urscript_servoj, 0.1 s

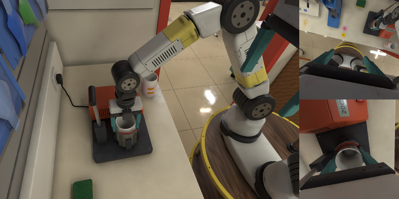R joints 7 26 6 101 -15 54 98, 592 -200 106, 0 0 -100, -100 0 0, 80. L joints -26 -3 11 76 -7 112 35, 354 31 511, 0 0 -100, 0 -100 0, 110. Camera 654 228 739, -22 -64 -73, -97 24 9
servoj([0.1214, 0.4575, 0.1092, 1.7555, -0.2615, 0.9396, 1.7033]) # right
rq_move(70) # right
servoj([-0.4525, -0.0455, 0.1967, 1.3222, -0.1290, 1.9577, 0.6054]) # left
rq_move(0) # left

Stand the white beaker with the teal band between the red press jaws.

servoj([0.1219, 0.4568, 0.1089, 1.7597, -0.2622, 0.9346, 1.7032]) # right
rq_move(33) # right
